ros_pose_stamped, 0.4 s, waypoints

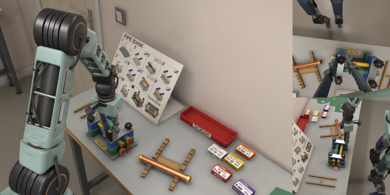R 395 158 125, 0 0 -100, -26 97 0, 29. Base. Camera -139 -493 974, 59 51 -63, 66 -75 0
pose: {position: {x: 0.3952, y: 0.1577, z: 0.1253}, orientation: {x: 0.132, y: -0.991, z: 0.001, w: 0.000}}
gripper: {position: 0.0290}
base: {forward: 0.0000, left: 0.0000, turn_left: 0.000}

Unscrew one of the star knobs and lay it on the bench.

pose: {position: {x: 0.3952, y: 0.1577, z: 0.1241}, orientation: {x: 0.565, y: -0.825, z: 0.000, w: 0.001}}
gripper: {position: 0.0209}
base: {forward: 0.0000, left: 0.0001, turn_left: 0.000}
